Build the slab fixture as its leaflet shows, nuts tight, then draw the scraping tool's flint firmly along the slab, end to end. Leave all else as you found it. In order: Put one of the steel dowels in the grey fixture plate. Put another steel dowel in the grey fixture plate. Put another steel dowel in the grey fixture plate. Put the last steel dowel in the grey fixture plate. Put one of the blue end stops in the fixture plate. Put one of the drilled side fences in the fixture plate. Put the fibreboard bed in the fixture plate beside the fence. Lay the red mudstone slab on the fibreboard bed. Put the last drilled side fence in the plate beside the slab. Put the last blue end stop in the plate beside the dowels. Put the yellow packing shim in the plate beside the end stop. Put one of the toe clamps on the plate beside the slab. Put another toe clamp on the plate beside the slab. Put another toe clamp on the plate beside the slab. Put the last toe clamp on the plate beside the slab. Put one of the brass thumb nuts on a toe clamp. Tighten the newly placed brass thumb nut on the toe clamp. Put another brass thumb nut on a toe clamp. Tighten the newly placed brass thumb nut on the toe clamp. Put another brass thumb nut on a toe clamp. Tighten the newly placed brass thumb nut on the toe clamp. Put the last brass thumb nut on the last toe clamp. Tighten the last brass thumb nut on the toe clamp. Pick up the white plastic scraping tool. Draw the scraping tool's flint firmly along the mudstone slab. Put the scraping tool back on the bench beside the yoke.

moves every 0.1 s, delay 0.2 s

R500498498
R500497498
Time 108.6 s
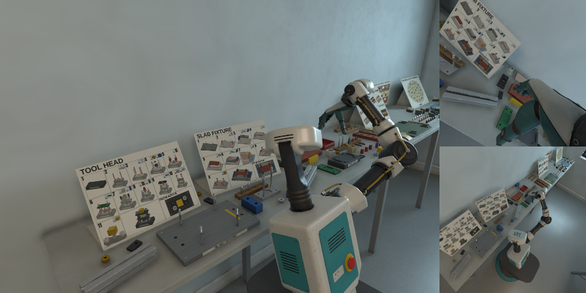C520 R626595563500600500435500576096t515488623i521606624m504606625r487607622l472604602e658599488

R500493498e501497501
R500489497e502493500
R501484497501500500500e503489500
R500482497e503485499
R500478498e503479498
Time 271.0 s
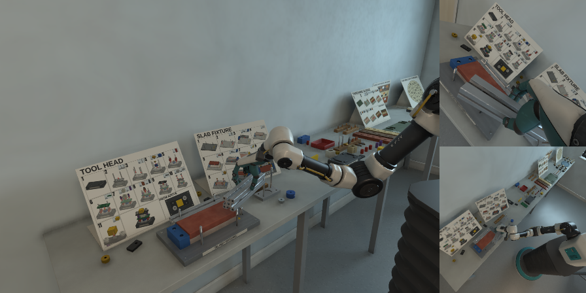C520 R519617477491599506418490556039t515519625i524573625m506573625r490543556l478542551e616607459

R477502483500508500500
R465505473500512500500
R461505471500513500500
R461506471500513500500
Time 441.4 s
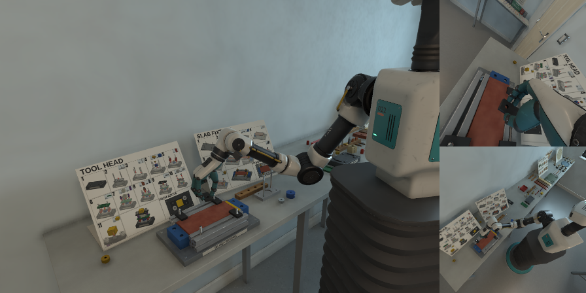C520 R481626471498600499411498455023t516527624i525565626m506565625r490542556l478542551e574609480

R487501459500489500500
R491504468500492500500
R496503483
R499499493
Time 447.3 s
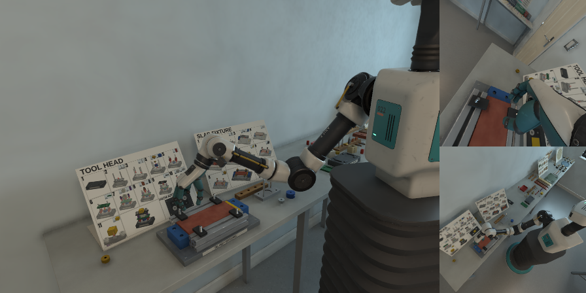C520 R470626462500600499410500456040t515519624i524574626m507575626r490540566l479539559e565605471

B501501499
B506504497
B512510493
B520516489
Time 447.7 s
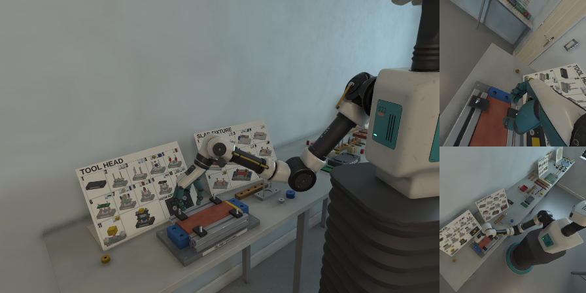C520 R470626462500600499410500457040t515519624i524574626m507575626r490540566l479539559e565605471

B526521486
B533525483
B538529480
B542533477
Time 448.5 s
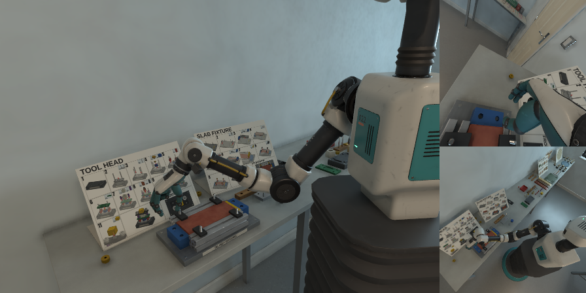C520 R449626453500600499406499467040t515519624i524574626m507575626r490540566l479539559e544605451

B550539473
B548536474
B545534476
B540531478
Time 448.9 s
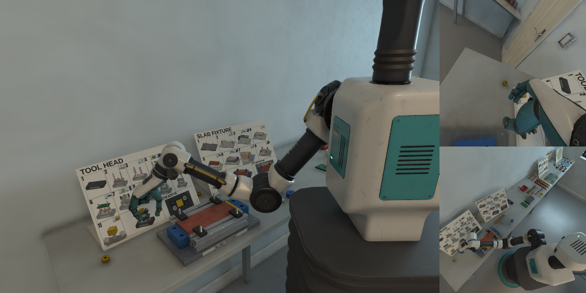C520 R435626448500600499404500473040t515519624i524574626m507575626r490540566l479539559e532605441

B535528481
B530523483
B524518487
B517514491
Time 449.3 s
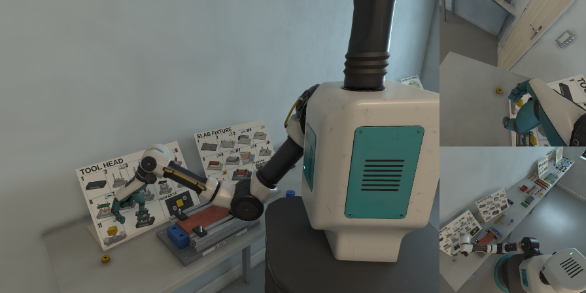C520 R422627445500600499402500479040t515519624i524574626m507575626r490540566l479539559e518605432

B510508495
hold
hold
hold
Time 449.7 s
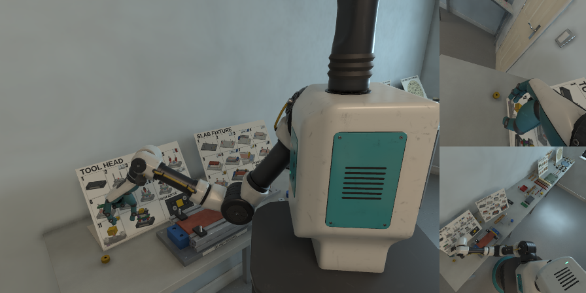C520 R417626444500600499402500481040t515519624i524574626m507575626r490540566l479539559e512605428

hold
hold
R489509493500497500500
R480519489500493500500
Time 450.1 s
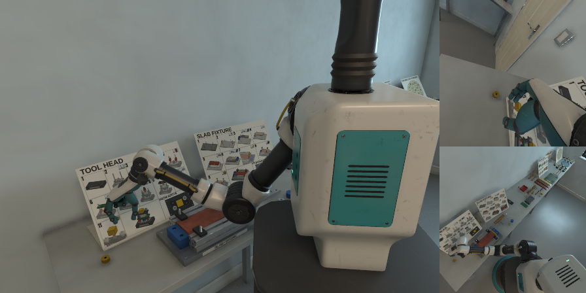C520 R418626444500600499402500481040t515519624i524574626m507575626r490540566l479539559e511605428

R473527486500491500500
R471528485501490500500
R472528485501490500500
R475526486501492501500
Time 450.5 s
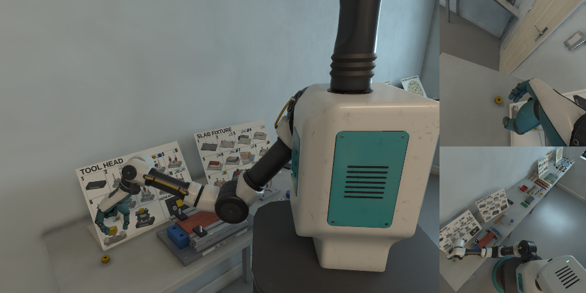C520 R410635440500600499404500473040t515519624i524574626m507575626r490540566l479539559e507603425

R482524490501494501500
R489521493500496501500
R495512497
hold
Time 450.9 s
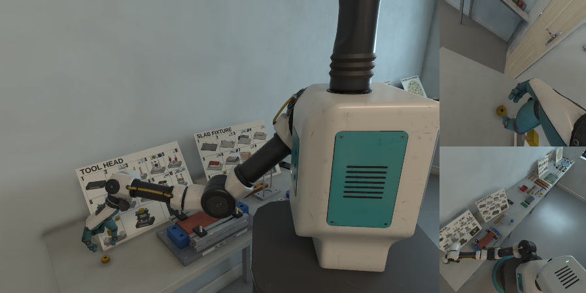C520 R401646435501600500407501462040t515519624i524574626m507575626r490540566l479539559e498596422

hold
hold
R501498498
R501505499
R501516499
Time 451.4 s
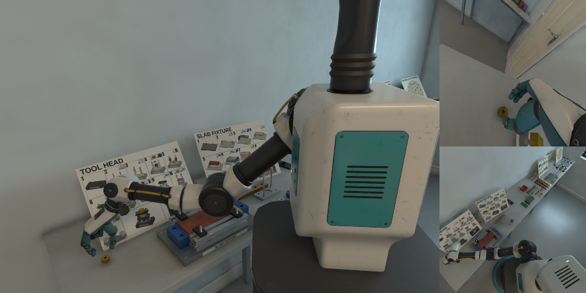C520 R400648435500600500408500462040t515519624i524574626m507575626r490540566l479539559e496595422

R502523500501499500500
R502521500
R502514500
R501506499
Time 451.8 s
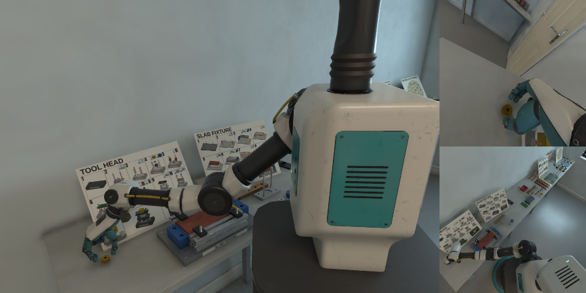C520 R400655435500600500408500461040t515519624i524574626m507575626r490540566l479539559e496594422

hold
hold
hold
Rt500505500i500494500m500494500
hold
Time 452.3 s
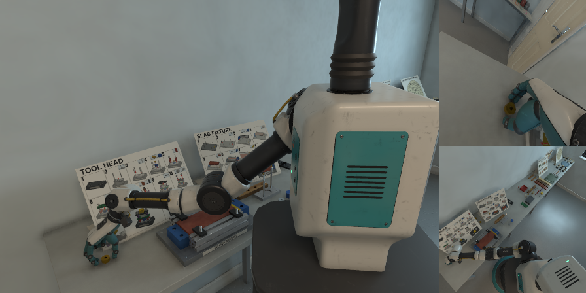C520 R400658435500600501408500461040t515519624i524574626m507575626r490540566l479539559e495593422

Rt500505500i500494500m500494500
Rt500505500i500494500m500494500
Rt500504500i500494500m500494500
Rt500504500i500494500m500494500
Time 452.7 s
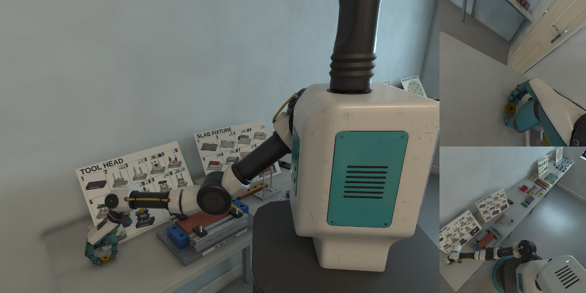C520 R400658435500600500408500461028t515525624i524568626m507568626r490540566l479539559e495593422

Rt500500499m500494500
Rt500505499i500497499m500498499
Rt501511497i499496498m500497498r500500498l500501498
Rt502517496i499494498m499496497r500500497l501500497
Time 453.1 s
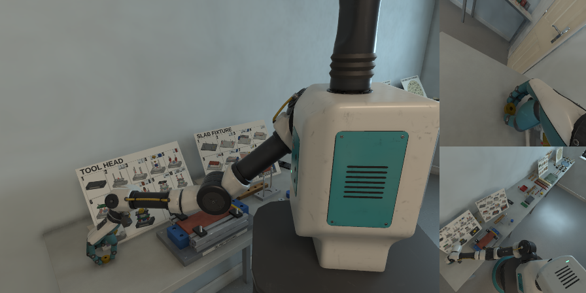C520 R400658435500600500408500461022t515525625i524563626m507562626r490540566l479539559e495593422

Rm499494497l501500497
Ri499492498r500500497l501500497
Rm500493497r500500497
Rt501514496l500500498
